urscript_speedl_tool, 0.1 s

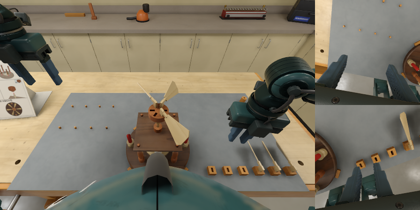R 236 354 198, -1 100 -2, 98 1 -19, 22. L -329 234 316, 0 100 0, 100 0 -1, 70. Base. Head 0 47. Camera 523, 0 73 68, 100 0 0

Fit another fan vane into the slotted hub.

speedl(in_tool([-0.027, 0.213, 0.123, 0.02, 0.01, -0.29]), a=5) # right
rq_move(204) # right
speedl(in_tool([0.000, 0.000, 0.000, 0.00, 0.00, 0.00]), a=5) # left
rq_move(93) # left
set_base([0.000, 0.000, 0.00])
set_head([0.00, 0.00])
